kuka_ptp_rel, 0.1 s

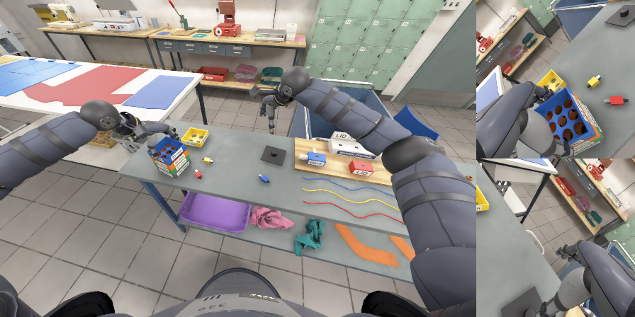R joints 79 31 -68 87 -125 78 -138, 652 -115 1013, 0 -1 -100, 98 19 -1, 96, tips 15 -12 123, 21 106 124, 4 106 125, -13 107 122, -28 104 102. L joints 68 65 -64 109 75 -61 15, 544 264 975, 0 -2 -100, -88 47 -1, 92, tips 15 3 124, 21 -104 125, 4 -104 126, -12 -103 121, -28 -100 105. Torso joints 679. Camera 129 0 1388, 66 0 -75, 0 -100 0

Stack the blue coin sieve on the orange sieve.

L: PTP_REL {A1 -0.22, A2 0.01, A3 -0.09, A4 0.07, A5 -0.51, A6 0.13, A7 0.68}
L: GRIP(77.1)
